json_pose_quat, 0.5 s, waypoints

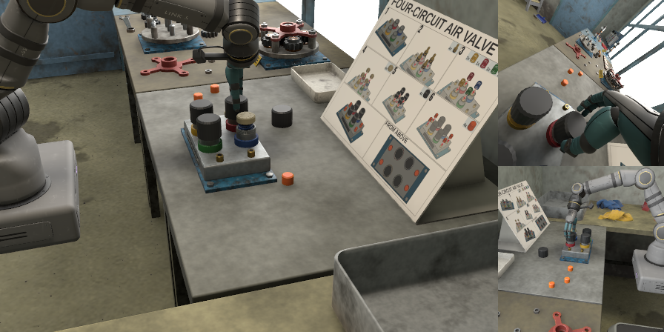R 514 38 102, 0 0 -100, 25 97 0, 54, tips 13 6 105, 20 73 106, 6 73 106. Base. Camera 253 -1029 562, 22 84 -49, 96 -27 -2
{"arm": {"position": [0.514, 0.038, 0.102], "rotation": [0.001, -0.125, -0.992, 0.000], "gripper": 0.054, "thumb": [0.013, 0.006, 0.105], "index": [0.020, 0.073, 0.106], "middle": [0.006, 0.073, 0.106]}, "base": [0.000, 0.000, 0.000]}

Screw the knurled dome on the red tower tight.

{"arm": {"position": [0.513, 0.038, 0.101], "rotation": [0.002, 0.380, -0.925, -0.001]}}
